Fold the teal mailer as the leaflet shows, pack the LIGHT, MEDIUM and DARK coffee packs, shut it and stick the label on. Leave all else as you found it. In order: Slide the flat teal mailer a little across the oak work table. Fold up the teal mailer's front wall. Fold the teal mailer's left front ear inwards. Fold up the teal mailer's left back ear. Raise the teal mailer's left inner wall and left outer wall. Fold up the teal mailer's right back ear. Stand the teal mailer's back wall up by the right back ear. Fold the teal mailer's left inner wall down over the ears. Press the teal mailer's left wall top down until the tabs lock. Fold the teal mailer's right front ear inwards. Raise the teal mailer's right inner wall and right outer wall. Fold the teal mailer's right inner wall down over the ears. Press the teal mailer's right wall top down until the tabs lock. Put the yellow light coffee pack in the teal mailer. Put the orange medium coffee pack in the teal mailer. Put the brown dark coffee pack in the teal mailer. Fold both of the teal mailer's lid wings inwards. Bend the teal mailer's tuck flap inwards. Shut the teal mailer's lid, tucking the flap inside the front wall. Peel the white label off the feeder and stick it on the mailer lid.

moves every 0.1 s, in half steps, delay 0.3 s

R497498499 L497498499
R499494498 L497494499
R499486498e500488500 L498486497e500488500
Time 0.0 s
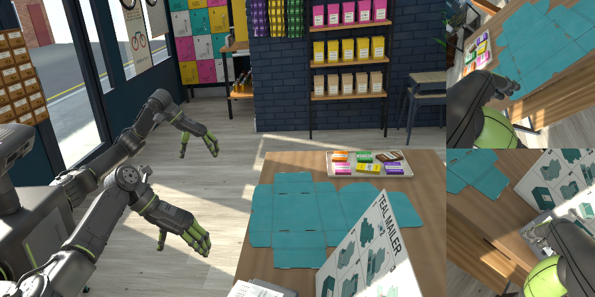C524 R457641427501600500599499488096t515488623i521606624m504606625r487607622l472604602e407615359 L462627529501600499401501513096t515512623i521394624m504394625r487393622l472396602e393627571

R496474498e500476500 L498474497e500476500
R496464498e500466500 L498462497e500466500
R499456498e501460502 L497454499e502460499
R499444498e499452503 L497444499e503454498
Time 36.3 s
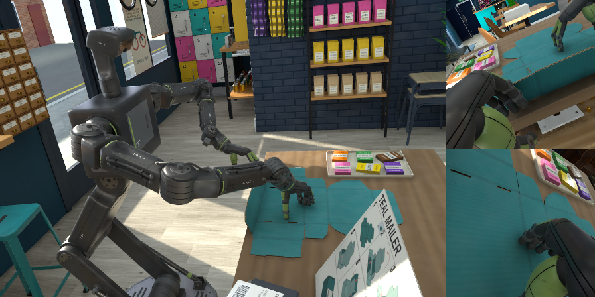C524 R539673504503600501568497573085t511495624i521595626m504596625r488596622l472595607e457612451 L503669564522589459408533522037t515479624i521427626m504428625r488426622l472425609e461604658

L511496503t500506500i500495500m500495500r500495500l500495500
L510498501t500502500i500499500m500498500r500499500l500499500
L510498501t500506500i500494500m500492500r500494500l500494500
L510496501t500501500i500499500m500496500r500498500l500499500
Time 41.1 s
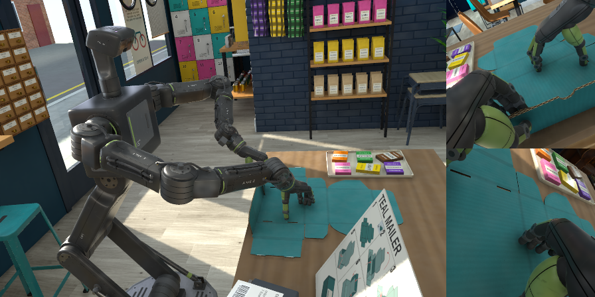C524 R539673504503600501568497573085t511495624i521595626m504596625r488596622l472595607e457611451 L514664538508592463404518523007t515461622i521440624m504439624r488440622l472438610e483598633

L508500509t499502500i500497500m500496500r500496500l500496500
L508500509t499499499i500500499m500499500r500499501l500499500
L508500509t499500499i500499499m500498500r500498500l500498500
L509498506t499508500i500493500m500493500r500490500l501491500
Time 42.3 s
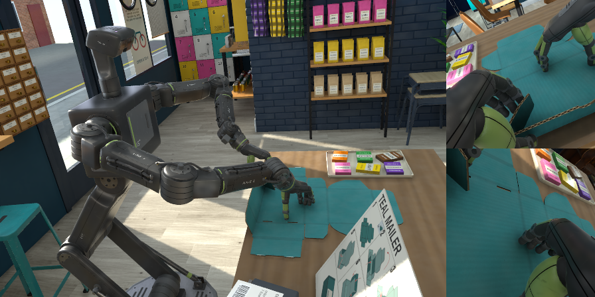C524 R539673504503600501568497573085t511495624i521595626m504596625r488596622l472595607e457611451 L516664541508592463404518523042t514482624i521423625m504428625r488427622l472426610e482597636

L507488519t500503500i500497500m500496500r500497500l500496500e492480514
L508484524t500504500i500497500m500496500r500496500l500496500e486488523
L508482524t500504500i500497500e486486523
L508474524t500505500i500496500m500496500r500496500l500497499e486480523
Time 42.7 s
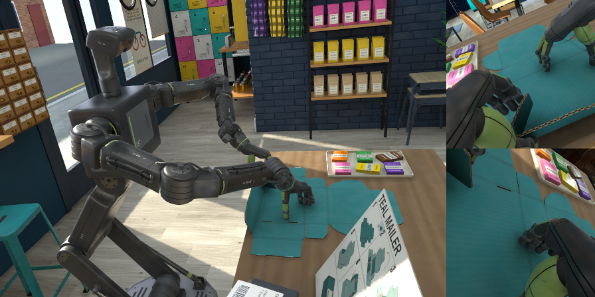C524 R539673504503600501568497573085t511495624i521595626m504596625r488596622l472595607e457612451 L517663543508592463404518523046t515483624i521421625m504423625r488422621l472420610e481595637

L508462524t500496500i500504500m500503500r500504500l501502499
L514454522501494502500t500499500m500505500l500504500
L520450521499486503500t500499500i500505500m500505500l500506500
L528468511497478507500t500497500m500501500r500503500
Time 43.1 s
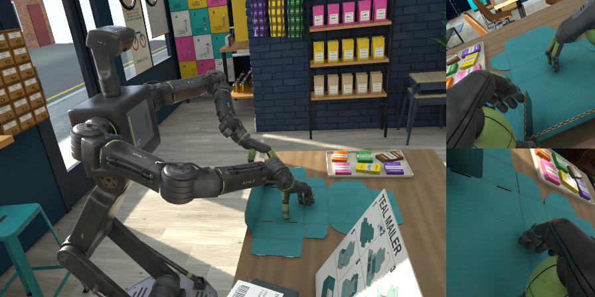C524 R539673504503600501568497573085t511495624i521595626m504596625r488596622l472595607e457611451 L519658549508592463404518523057t515490625i521417625m504418625r487418622l472416609e477590643

L536494501495470508500t501482498i500507499m500502500
L542510495495464508500t500495500i500502500
L543512494495464508500t500496500i500504500m500503500e524504466
L543512497495464508500t499505500i500498500m500501500e523502465
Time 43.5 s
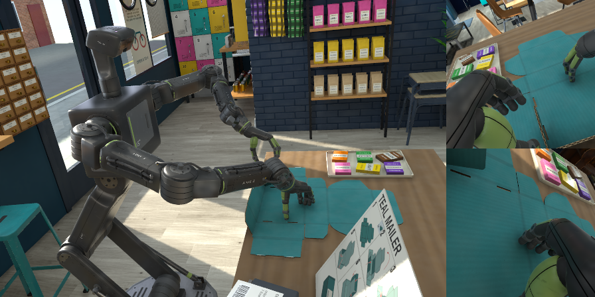C524 R539673504503600501568497573085t511495624i521595626m504596625r488596622l472595607e457611451 L522650553510592462402516513050t515487625i521423626m504423625r488423622l472422609e476587645

Re498508501 L543510497495464508500t500503500i500499500e523504462
L540510496496464509500m500499500
L542508495495464508500
L540512496495462508500
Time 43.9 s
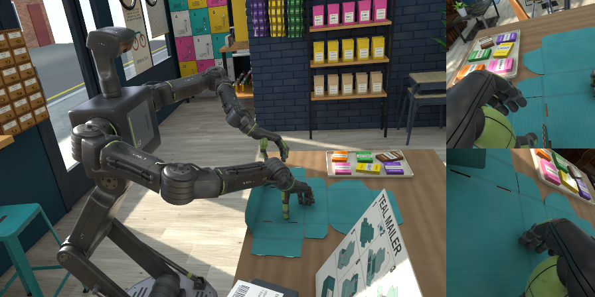C524 R539673504503600501568497573085t511495624i521595626m504596625r488596622l472595607e457612451 L532653552514591462401509487039t515479624i521426625m504426625r488424622l472422609e481588637

L543510497495462508500
L543512497495464510500
L543510497494464509500e516504457
L540510496495464508500
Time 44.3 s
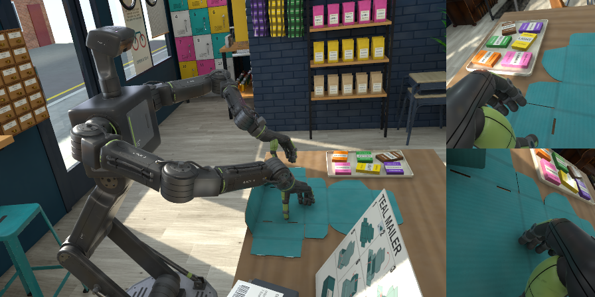C524 R539673504503600501568497573086t511495624i521595626m504596625r488596622l472595607e457610451 L541655552518591463408502460042t515481624i521425625m504425625r488424622l472422609e486590629

L540508496495464508500
L540510496495464508500
L541510498495464508500
L541510498495464508500
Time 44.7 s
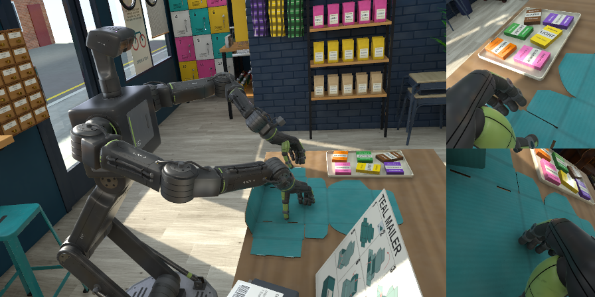C524 R539673504503600501568497573086t511495624i521595626m504596625r488596622l472595607e457610451 L550657552522591464423494437042t515481624i521425625m504425625r488424622l472422609e489592619

L540510496496464509500
L527506497497476507500
L511502498
hold
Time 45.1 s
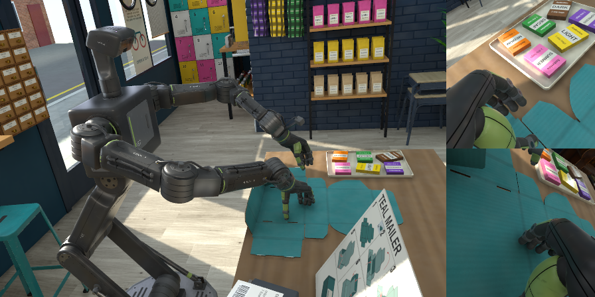C524 R539673504503600501568497573086t511495624i521595626m504596625r488596622l472595607e457610451 L559660551525591467443486419042t515481624i521425625m504425625r488424622l472422609e492596608

hold
hold
hold
L500498500
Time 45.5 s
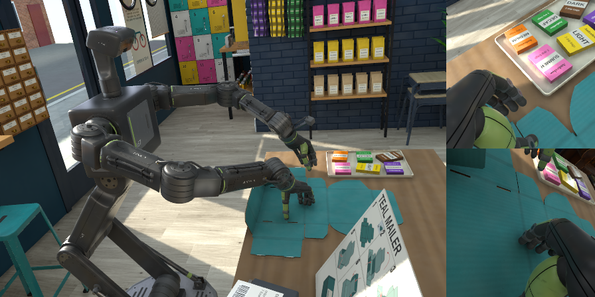C524 R539673504503600501568497573086t511495624i521595626m504596625r488596622l472595607e457610451 L563661551526591468452484414042t515481624i521425625m504425625r488424622l472422609e492597603

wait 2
L500498500
Lt500502501i500497501m500502499
Lt499510502i498488502m500515491r500510496l501504500
Lt500521501i496477501m501527474r501527482l504522493
Lt500526498i495476498m502526461r502533461l507536476
Lt501521497i496482496m502516464r502525451l505532459
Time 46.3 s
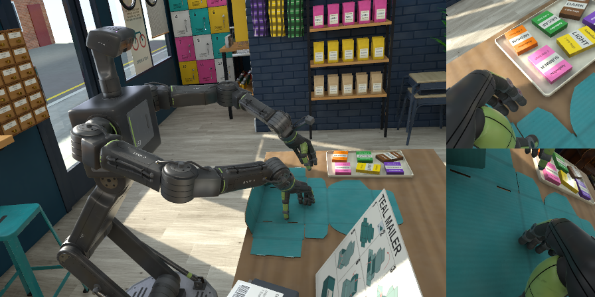C524 R539673504503600501568497573086t511495624i521595626m504596625r488596622l472595607e457610451 L563660551526591468452484414043t515483625i521423626m504426624r488424621l472423609e492597603

Lt500512497m501507478r502510466l503517461
Lr501502486l501503474
Lm500501494r500500498
Lt500501500r500499496l500500495
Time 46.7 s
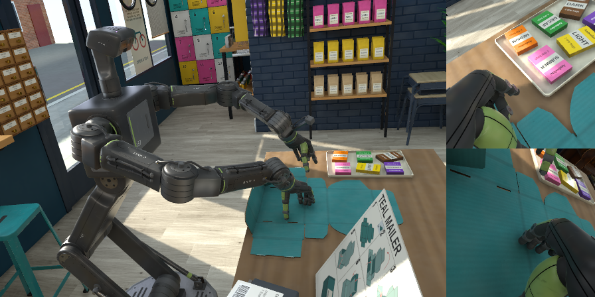C524 R539673504503600501568497573086t511495624i521595626m504596625r488596622l472595607e457610451 L563660551526591468452484414067t515509624i516399625m506455583r490460576l479460578e492597603

Lm500499496r500500498l500500498
Lr500500498
Lr500500499
Lt500497501i500499500
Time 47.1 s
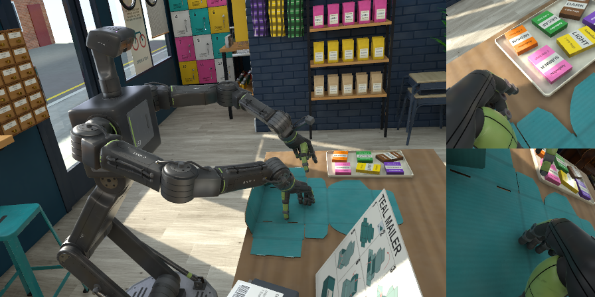C524 R539673504503600501568497573086t511495624i521595626m504596625r488596622l472595607e457610451 L563660551526591468452484414071t515513623i515398625m506457575r490460567l479461560e492597603

L502504499
L502508499t500497501i500502501
L500510500r500500499
L500510500t500491502i500510502m500500499r500500498l500500499e501498494
L500512500t500495501i500503500m500500501r500500499l500500501
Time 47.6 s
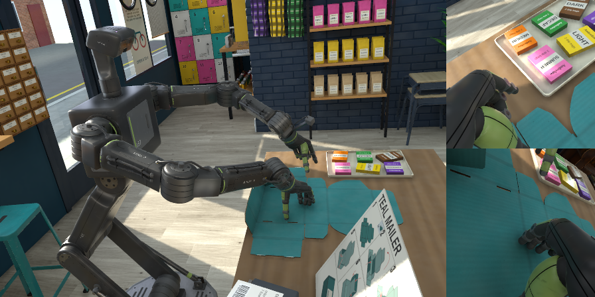C524 R539673504503600501568497573086t511495624i521595626m504596625r488596622l472595607e457610451 L563661551526591468452484414069t515510624i515397625m506456574r490460567l479461559e492597603

L501510497t500489502i500508501m500500499r500500499l500500499
L499512498t500503499i500493498m500500501r500500501l500500501
L502510499t500499499i500498498
L500512500i500497498
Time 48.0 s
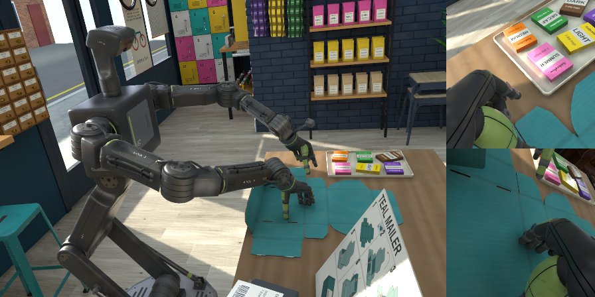C524 R539673504503600501568497573086t511495624i521595626m504596625r488596622l472595607e457610451 L563664552526591468452484414057t515503625i516408627m506456574r490460565l479461559e492598602

L500512500t500498499i500503498
L500512500t499496500i499500499
L502510499t499495500i499502498
L502510499t500495498i500504494
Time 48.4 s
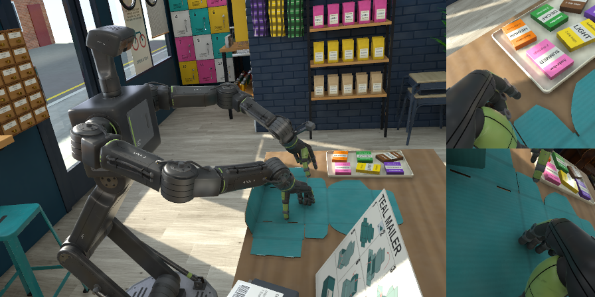C524 R539673504503600501568497573086t511495624i521595626m504596625r488596622l472595607e457610451 L563666551526591468452484414055t515502625i516408626m506456574r490460566l479461560e492599602

L500510500t500496497i500505494
L500510500t500495493i500505492
L500512500t500496493i500504492
L502512499t500497494i500504492
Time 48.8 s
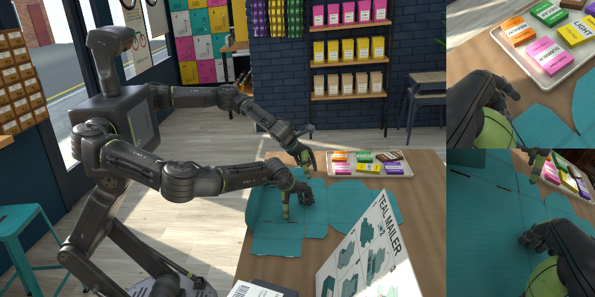C524 R539673504503600501568497573086t511495624i521595626m504596625r488596622l472595607e457610451 L564669551526591468452484414047t515496624i515413622m506456575r490460566l479461560e492601601

L502510499t500494491i500504493
L500510500t501494491i501504494
L500510500t501494492i501505496
L500510500t501496495
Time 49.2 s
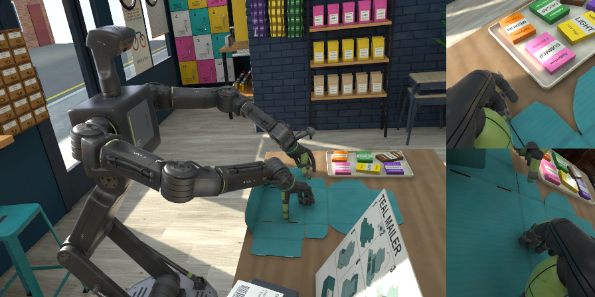C524 R539673504503600501568497573086t511495624i521595626m504596625r488596622l472595607e457610451 L564671552526591468452484414039t515491616i515419612m506456575r490460566l479461560e492602601

L502512499t500498500i500501500
L501514497t500494499i500505499m500500498r500500498l500500498
L499516498t500499500i500501500m500500499r500499500l501500500
L500518500t500495498i500505499m500500499r500500499l500500499
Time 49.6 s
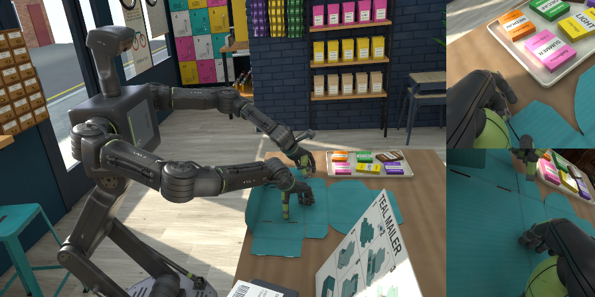C524 R539673504503600501568497573086t511495624i521595626m504596625r488596622l472595607e457610451 L564674552526591468452484414029t516483607i516424607m506456575r490460566l479461560e492604600

L500518500t500501500i500498501m500500501r500500501l500500501
L499512494
L497504488
L496502482t500501500
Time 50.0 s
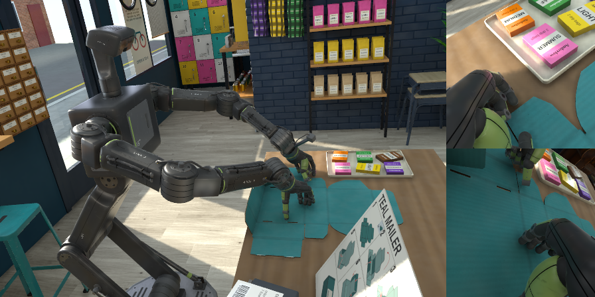C524 R539673504503600501568497573086t511495624i521595626m504596625r488596622l472595607e457610451 L564677552526591468452484414024t516480606i517427607m506456573r490460565l479461559e491606599

L494502480500500500500
L495502484
Li500503500
hold
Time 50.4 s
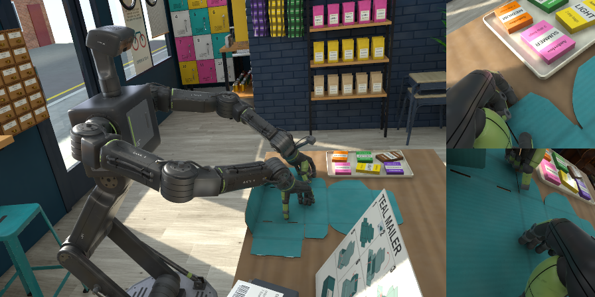C524 R539673504503600501568497573086t511495624i521595626m504596625r488596622l472595607e457610451 L564678550526591469453484413027t516481607i516423608m506456574r490460566l478461560e491607597

Li500505500
L496504490498502501500i500506500
L496502493488506507500
L496500498475512513500i501507500e503494538
L496498498470516516500i501508500
L495496496467516516500i501507500
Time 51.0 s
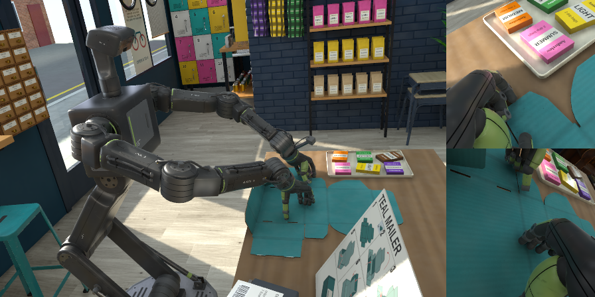C524 R539673504503600501568497573086t511495624i521595626m504596625r488596622l472595607e457610451 L563678549526591469452484414028t516482607i516421608m506456574r490460566l478461560e491607596

L495494492469514515500
L494490487475512513500i501507499
L494486483484510508500
Rm500502501 L492482479
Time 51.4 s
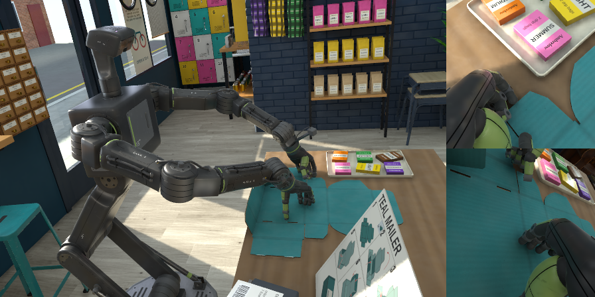C524 R539673504503600501568497573086t511495624i521595626m504595625r488596622l472595607e457610451 L563676550514584448448462424027t516482607i516424608m506456574r490460566l478461560e491606606

Rt504505501 L490476473498502501500
L490474469503500498500i501509498
L489476464505500497500i501510498
L487480461505500497500
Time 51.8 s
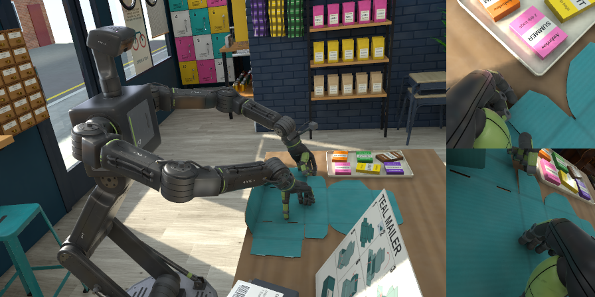C524 R539673504503600501568497573086t511494624i521595626m504595625r488596622l472595607e457610451 L563672550509580441447454429028t516482606i516422608m506456574r490460566l478461560e490606611

L486484459503500498500i501509499
L487492461503502501500
Rt504504501 L486500462503502501500i500507502
L486502462503500501500t500501500i500503504
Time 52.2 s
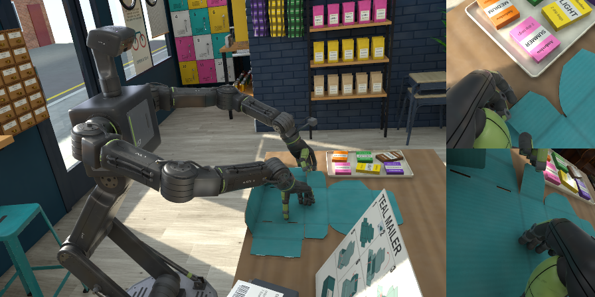C524 R539673504503600501568497573086t511494623i521595626m504595624r488596622l472595607e457610451 L563667547513583445447459426026t516482607i517425605m506456574r490460566l478461560e491603609

L486504459497494495500i499500506e503500479
L490508457492484486500t500502500i498495506e500502486
L493510455488480481500i497491507
L499500461489478479500t500499500i499494501
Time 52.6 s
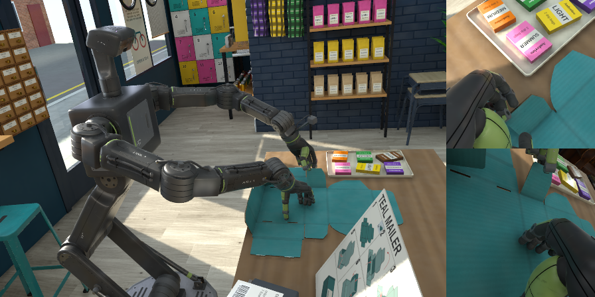C524 R539673504503600501568497573086t511494623i521595626m504595624r488596622l472595607e457610451 L562663543515584448447462424022t516482607i518433602m506456574r490460566l478461560e492601605

L499502461489482483500t500501500i500495499
L496504460491492489500
L493504462490500495500i500498499m500499504
L490502461487504499500
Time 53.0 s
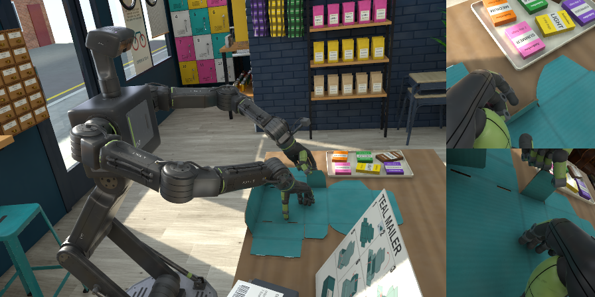C524 R539673503503600501568498573086t511495623i521595626m504596625r488596622l472595607e457611451 L562662534534577446454464419027t516483607i516425609m506457571r490460566l478461560e492601601

L489508464487508499500m500500502
L489516467486510500500e500508496
L490524469488510503500e497514495
L493528474487508506500m500500499e496520493
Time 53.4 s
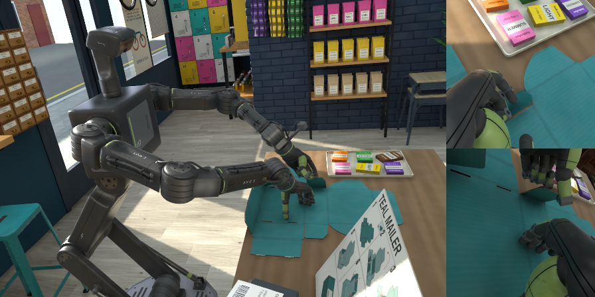C524 R539673503503600501568497573086t512495623i521595626m504596624r488596622l472595607e457611451 L561663526537571440452459422030t516484607i516423608m506456576r490460566l478461560e492604598

L495534477489508509500m500500498
L498534482491508513500
L496528486
L493520488500502504500i500499500
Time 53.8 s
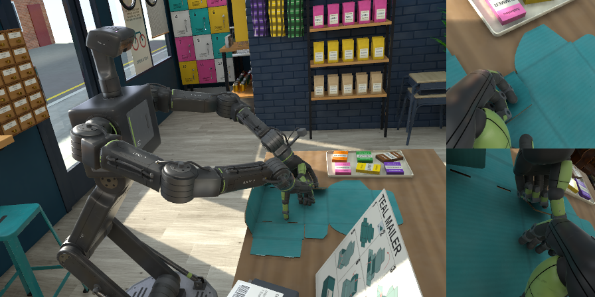C524 R539673503503600501568497573086t512495623i521595626m504596624r488596622l472595607e457610451 L559669520531566431449450430030t516484607i516422608m506456576r490460566l478461560e491607597

Lt496499500
L494512490t495499500
Lt494499500i499499500
Lt493499500
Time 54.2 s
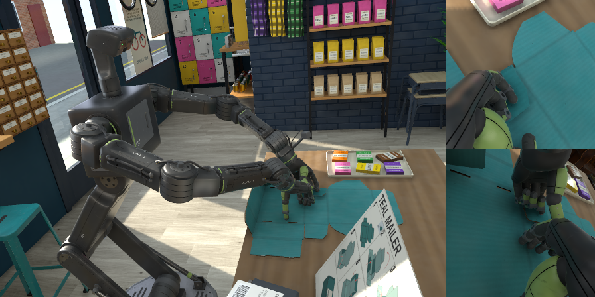C524 R539673503503600501569497573086t511495623i521595626m504596625r488596622l472595607e457610451 L559671519525564427450444434030t520484607i516423608m506456574r490460566l478461560e491609596

hold
Lt492499500
Lt492499499
Lt491499499
L494498499507498493500
L495478510513494487500
L499468522518492487500
L507464531519490488500t497501500
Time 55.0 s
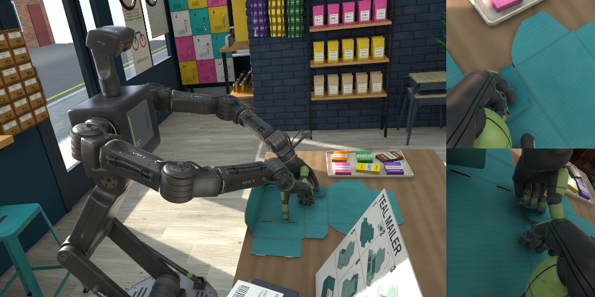C524 R539673503503600501568497573085t511495623i521595626m504596625r488596622l472595607e457610451 L559671519525564427450444434030t518484607i516422607m506456574r490460566l478461560e491609596

L513468539516488492500t504501501
L516478544517488497500t505501501e503478508
L516490549514490500500t505501500i500501500e502482511
L518496548510494501500e503488512
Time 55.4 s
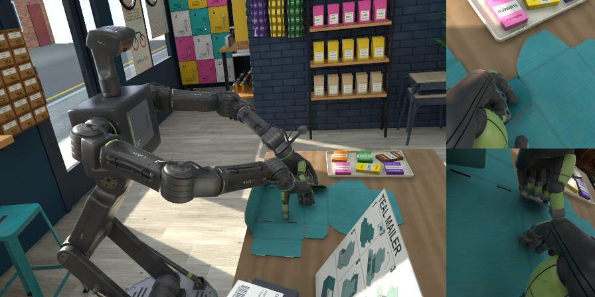C524 R539673503503600501568497573086t512495623i521595626m504596625r488596622l472595607e457610451 L560665523533569435450455426029t510483606i516422608m506456574r490460566l478461560e491606597

L512500535506496501500
hold
hold
hold
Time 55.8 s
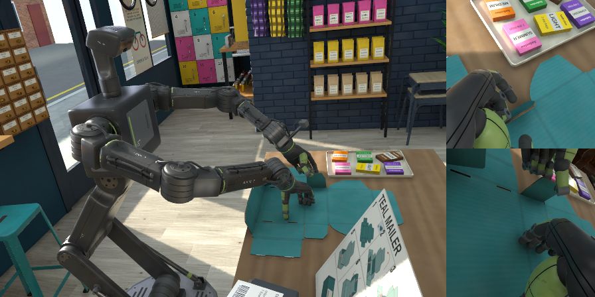C524 R539673503503600501568497573086t512495623i521595626m504596624r488596622l472595607e457610451 L563663534538574445455463418030t516484607i516422608m506456574r490460566l478461560e492602601

hold
L493486530
L487472562503500501500t500498500i500502500
L482470580508496505500t500497499i500503499m500500499r500500499l501500499
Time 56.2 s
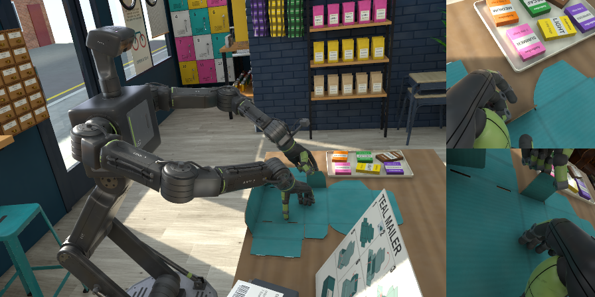C524 R539673503503600501568497573086t512495623i521595626m504596624r488596622l472595607e457610451 L564663535538575446456463418030t516484607i516422608m506456574r490460566l478461560e492602601

L475480577512492511500i500502500m500501500r499500500l501500500e495476548
L470490573518488517500t501497499i501503499m500500499r500500499l500500499e495474534
L466498571522486519500t501500500i500500501m500500501r500500501l500500501e496480524
L461506569523486518500e495488522
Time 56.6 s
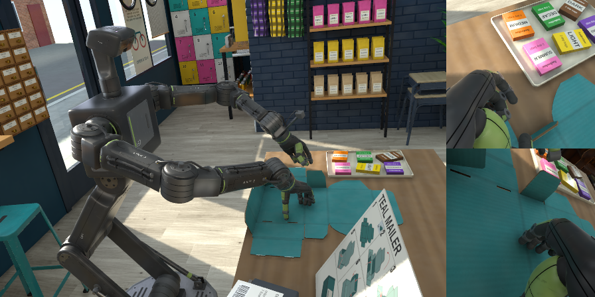C524 R539673504503600501568497573086t512495623i521595626m504595624r488596622l472595607e457610451 L559658550537579451460466415026t516481606i516425607m506456574r490460566l479461559e490597614

L459510573523486518500e495490522
L457512574524486520500
L460510568522486519500l500500499
L476506541515490512500
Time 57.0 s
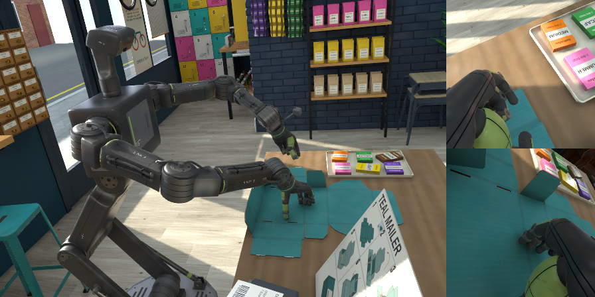C524 R539673504503600501568497573086t512495623i521595626m504595624r488596622l472595607e457610451 L552659564531589465471474408026t517481606i516425608m506456575r490460566l479461560e490594618

hold
L499500498
hold
hold
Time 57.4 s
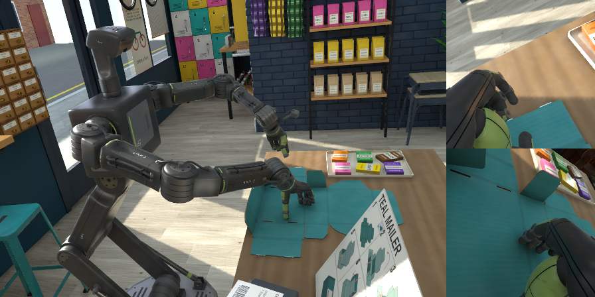C524 R539673504503600501568497573086t512494623i521595626m504595624r488596622l472595607e457610451 L545661577523595479481483403026t517481606i516425608m506456575r490460567l478461559e488594622

hold
hold
L498500497
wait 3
L502532503
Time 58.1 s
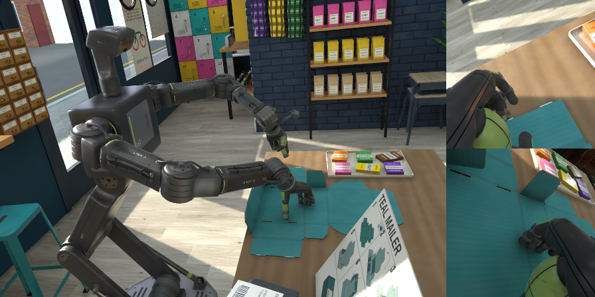C524 R539673504503600501568497573086t512494623i521595626m504595624r488596622l472595607e457610451 L545661576523595479481484403026t517481606i516425608m506456575r490460567l478461559e488594622

L503566508
L501572509
L500556504e498522497
L501536502
L500522500
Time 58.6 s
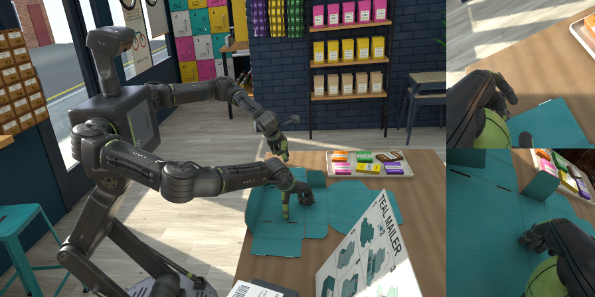C524 R539673504503600501568497573086t512494623i521595626m504595624r488596622l472595607e457610451 L545668577523595479481484403026t517481606i516425608m506456575r490460567l478461559e488597621

L500516500
L499514498
L497506492
L495506484i500499500
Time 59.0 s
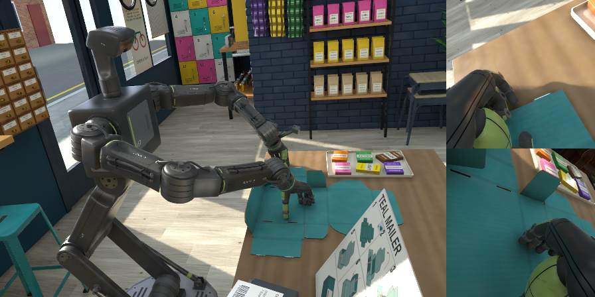C524 R539673504503600501568497573086t512494623i521595626m504595624r488596622l472595607e457611451 L545678578523595479481483403026t517481606i516425608m506456575r490460567l478461559e488602620

L493504478
L493504478
L497504483
Li500504501
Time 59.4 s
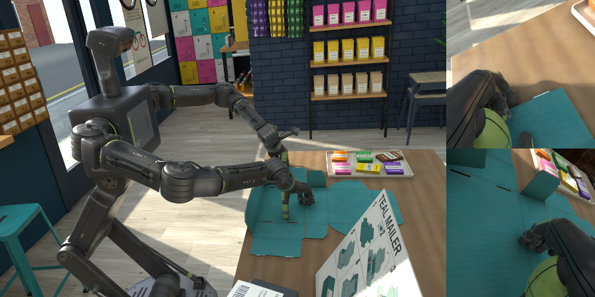C524 R539673504503600501568497573086t512495623i521595626m504595624r488596622l472595607e457611451 L545678577523595480482484403026t517481606i517424607m506456575r490460567l478461559e489603618

hold
Li500506501
L496506490496502500500i500507501
L497504495483506503500i500508501
L496500498469510507500i500508501
